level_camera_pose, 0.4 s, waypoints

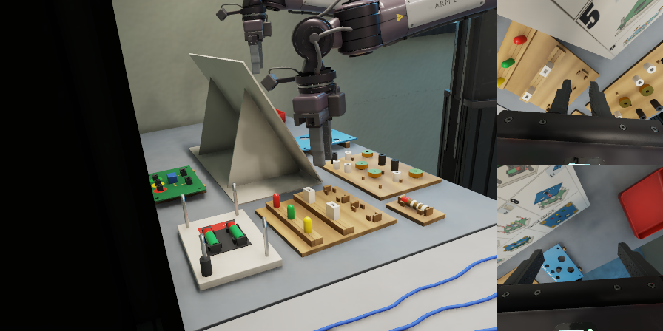R 16 110 1054, 0 100 0, 10 0 99, 110. L 116 238 641, 6 100 -4, 52 0 86, 27. Base. Camera 322, -3 36 93, 100 9 0
R504528514500600500510500599110 L529559410506600496552500586027 B500500500

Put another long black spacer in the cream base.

R504528513 L542565448501600500574500567027
